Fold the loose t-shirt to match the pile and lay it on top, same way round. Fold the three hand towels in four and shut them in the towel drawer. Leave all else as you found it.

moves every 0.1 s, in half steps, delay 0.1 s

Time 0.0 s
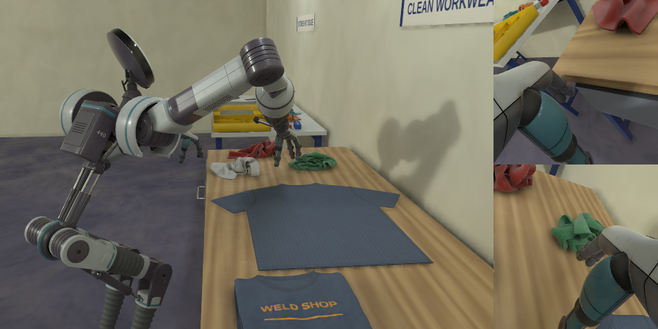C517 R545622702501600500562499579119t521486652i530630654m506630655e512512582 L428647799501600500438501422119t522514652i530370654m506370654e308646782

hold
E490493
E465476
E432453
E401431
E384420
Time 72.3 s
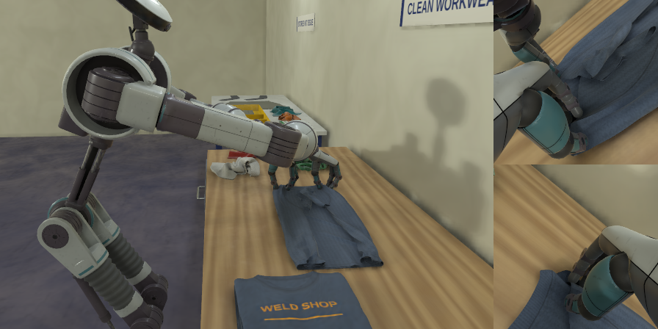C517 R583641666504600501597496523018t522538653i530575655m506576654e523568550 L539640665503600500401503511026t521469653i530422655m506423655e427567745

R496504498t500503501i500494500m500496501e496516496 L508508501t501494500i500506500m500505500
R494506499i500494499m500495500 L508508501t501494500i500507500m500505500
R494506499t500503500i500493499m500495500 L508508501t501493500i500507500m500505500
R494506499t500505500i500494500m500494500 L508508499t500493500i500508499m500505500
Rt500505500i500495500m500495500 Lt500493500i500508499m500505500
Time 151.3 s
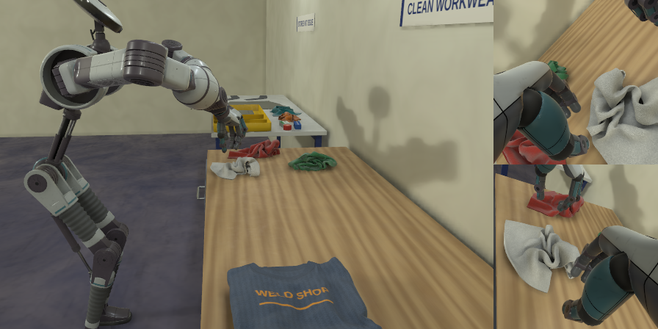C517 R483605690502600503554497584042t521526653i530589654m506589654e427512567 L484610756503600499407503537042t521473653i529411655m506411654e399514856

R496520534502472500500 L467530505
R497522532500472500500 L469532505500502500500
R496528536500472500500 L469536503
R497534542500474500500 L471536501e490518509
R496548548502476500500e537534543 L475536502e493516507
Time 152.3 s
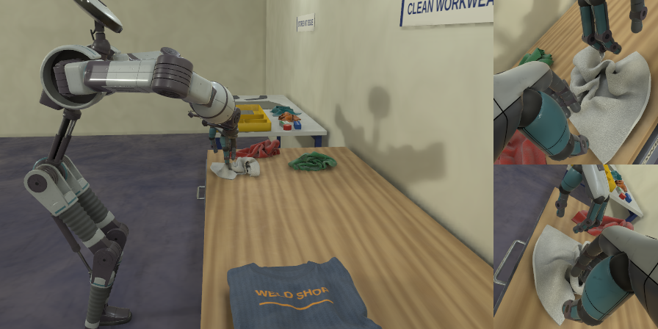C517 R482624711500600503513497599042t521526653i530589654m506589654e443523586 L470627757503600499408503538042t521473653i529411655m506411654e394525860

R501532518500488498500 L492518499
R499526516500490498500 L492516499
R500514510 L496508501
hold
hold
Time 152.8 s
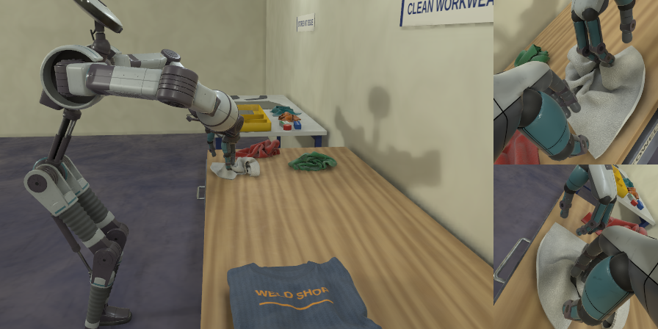C517 R482631715500600504504496600042t521526653i530589654m506589654e446532590 L469631757503600499408503538042t521473653i529411655m506411654e394528860

hold
hold
hold
R501508496 L500508500
R501516492 L500518500
R500524490 L500526500
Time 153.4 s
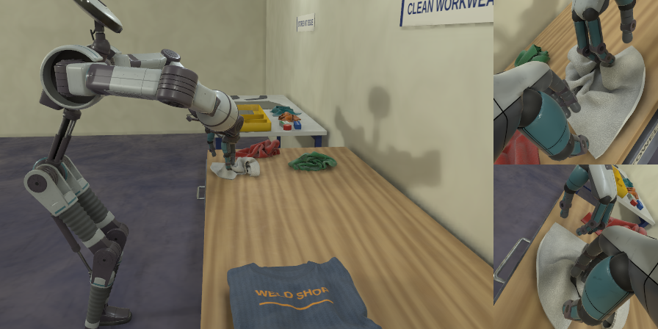C517 R482631714500600504505496600042t521526653i530589654m506589654e446532590 L469631757503600499408503538042t521473653i529411655m506411654e394528860

R502526490 L500526500
R502528490 L500528500
R501528492 L500528500
R501524496e501510504 L498526500
R500522498e503506507 L500520500
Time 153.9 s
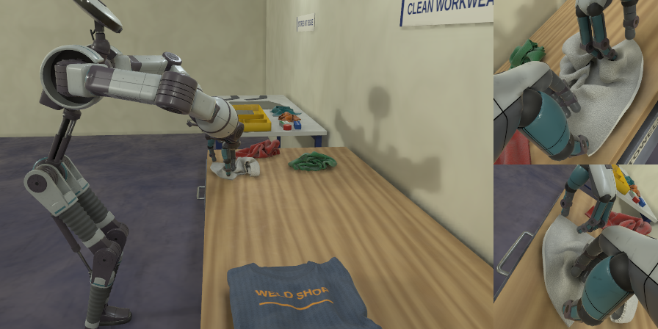C517 R482638712500600504505496600042t521526653i530589654m506589654e445537589 L469638757503600499408503538042t521473653i529411655m506411654e396532859

Rm500500501 L500512500
R498514498
R498512498498500502500m500501502
hold
Rt500502500i500499500 Lt500498500i501503500m500502500
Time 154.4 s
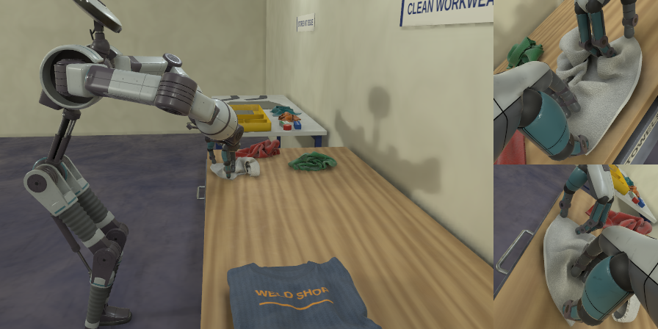C517 R483639712501600505505495600042t521526653i530589654m506588654e445537589 L469640757503600499408503538042t521473653i529411655m506411654e396534859

R500508498t500505500i500496500m500497501 Lt500495500i500507500m500505500
R500506498t500505500 L502504500
Rt500505500i500496500m500496501 Lt500495500i500507500m500505500
Rt500504500i500496500m500501500 Lt500495500i500507500m500505500
R498508498t500504500i500496500 Lt500495500i500507500m500505500
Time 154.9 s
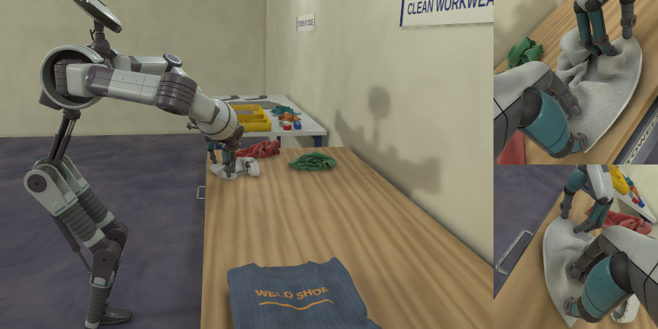C517 R483639712501600505504495600033t522532653i530585654m506586654e445537589 L469641757503600499408503538031t521469653i530418655m506417654e396534859

Rt500504500i500496500 Lt500495500i500508499m500505500
Rt500504500i500496500m500502501 Lt500495500i500508499m500505500
Rt500504500i500495500 L500504500t500495500i500507500m500505500
Rt500504500i500495500 Lt501494500i500505500m500505500
Rt500504500i500495500 Lt501494500i500506500m500505500
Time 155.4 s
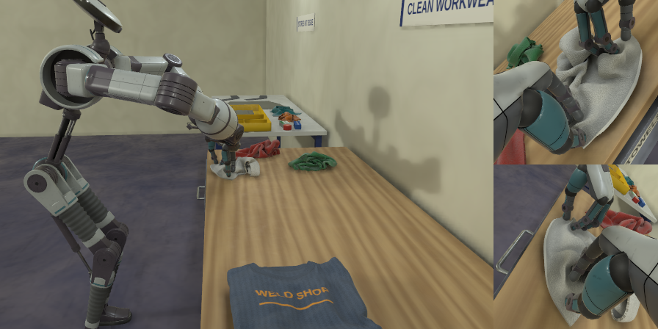C517 R483639712501600505505495600024t522538653i530578655m506588653e445537589 L469641757503600499408503538015t521462654i530429655m506425654e396534859

Rt499504500i500495500 Lt500494500i500507500m500505500
Rt499504500i500495500 Lt500494500i500507500m500505500
Rt500504500i500495500 Lt500493499i500507498m500505500
Rt500504500i500495500 Lt500492499m500505500
Rt500504500i500495500 Lt500496499m500506500
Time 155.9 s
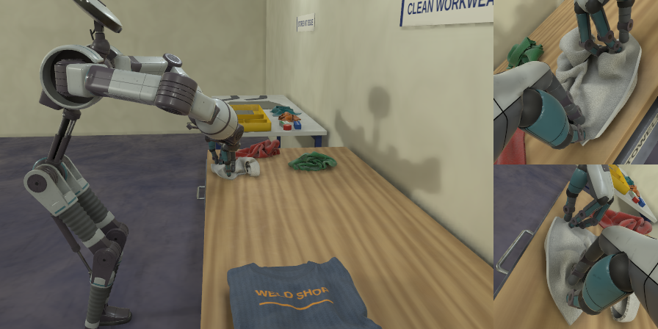C517 R483639712501600505505495600015t521544653i530570655m506588653e445537589 L469640757503600499408503538003t521458654i530437655m506432655e396534859

Rt500504500i500494500m500502501 Lm500506499
Rt500504500i500494500 Lt500494498i500503499m500504499
Rt500504500i500494499 Lt502484495i500508497m500503497
Rt500504500i500495499 Lt503474492i499514495m500506496
Rt500505500 Lt504467488i499518492m500508495
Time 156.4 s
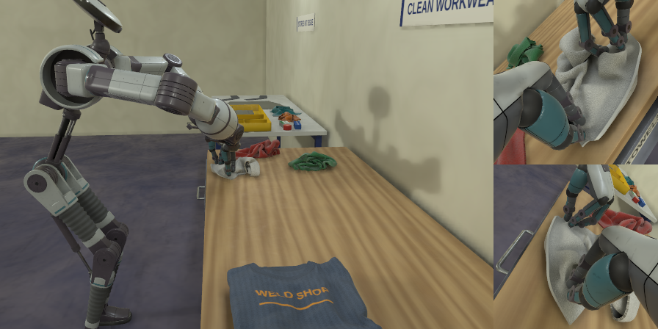C517 R483639712501600505505495600007t521548654i530564655m506588653e445537589 L469640757503600499408503538001t521458654i530439654m506436654e396534859

Rt500507499
Rt501512496i500491497m500498501
R500500500t502521492i499484494m500495500 L502496500
R500490498498502502500t503527488i498479491m500492498 L504486501e500486502
R501478496498504502500m500493498 L504474501e498482502
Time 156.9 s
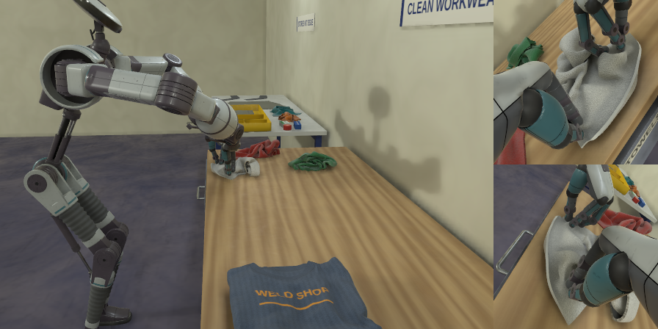C517 R483639712501600505505495600001t520553653i531563655m506586654e445537589 L469640757503600499408503538000t518456654i525436655m505437653e396533859

R503466496498506502500 L504464499e495478503
R505462497500510500500t507516493 L508458499498498500500e496476501
R505464495502514500500i496488494 L510458500e496478501
R505464493504518501500 L512460500498498498500t506470489e496480501
R507462493504524499500 L512460498501496496500
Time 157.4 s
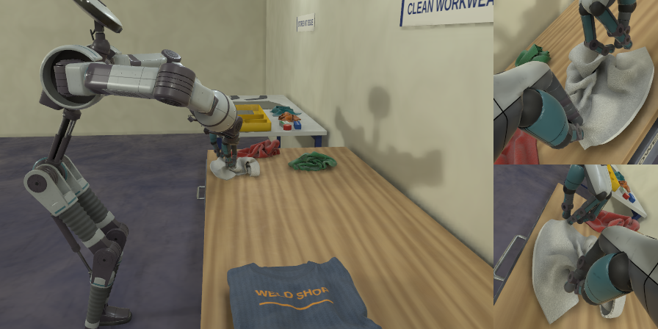C517 R484630711500600505514495599000t516564648i531556653m506580652e444530588 L471630757504600498407504537000t518456654i525436655m505437653e395528860

R507462493502526498500e493444493 L512460498501496496500
R507460493502524498500t509512494i499491494e493446495 L512460498499496496500
R508462491502522498500t508510495i500492495e489460490 L512462500
R508464491504522499500t507503498i501497498m500502501e485476481 L512464498498496498500
R507468493502520500500t506496502i501502502m500505502 L513466496
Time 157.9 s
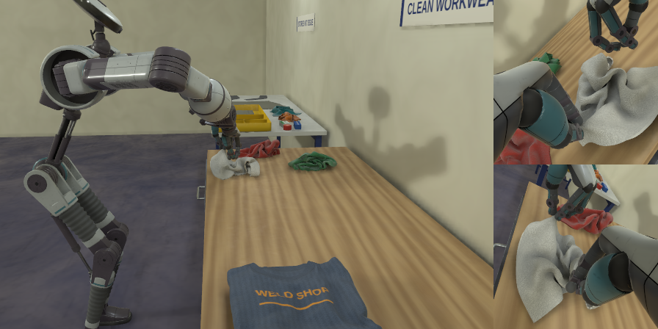C517 R486620709503600507534492594000t515565647i530556651m506581652e442518585 L474620757507600497406507535000t518456654i525436655m505437653e394524860

R505478495502516500500t504485505i501509504m500504502 L509478497500498498500
R505488497t503487504m500499501 L506488499
Ri502507502m500497501
Rm500496501
Rm500496500
